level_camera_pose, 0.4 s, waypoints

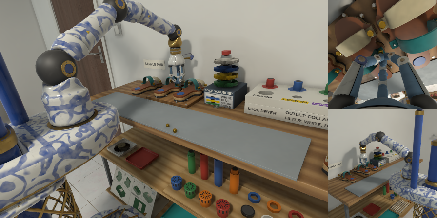R 49 292 1042, 0 100 0, -19 0 -98, 0, tips 0 -2 143, 5 5 146, -5 5 146. Base. Camera 370, -4 40 92, 99 10 0
R512573510500600500481500402000t500500500i500500500m500500500 B500500500

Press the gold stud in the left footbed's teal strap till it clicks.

R513574510500600500480500402024t500482503i512505500m488505500
